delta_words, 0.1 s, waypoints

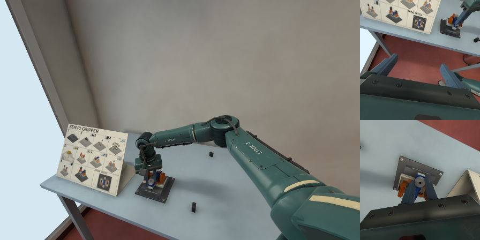R -136 472 408, 0 100 0, -96 0 -29, 25. L -433 379 138, 21 69 70, 96 0 -29, 110. Base. Camera 1361, 0 39 92, 100 0 0

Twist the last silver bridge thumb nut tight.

R near 1 cw 15 close 12 L right 0 B500500500
